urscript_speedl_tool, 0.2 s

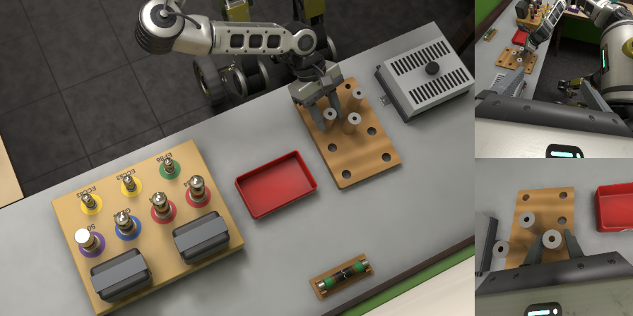R 252 1131 496, 41 73 -54, -80 0 -61, 40. L 399 842 833, -68 59 -44, -49 8 87, 110. Base. Camera 1989, 4 94 33, 100 -4 0

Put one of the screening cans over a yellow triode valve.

speedl(in_tool([-0.002, 0.000, 0.002, 0.00, 0.00, 0.00]), a=5) # right
rq_move(255) # right
speedl(in_tool([0.000, 0.000, 0.000, 0.00, 0.00, 0.00]), a=5) # left
rq_move(0) # left
set_base([0.000, 0.000, 0.00])
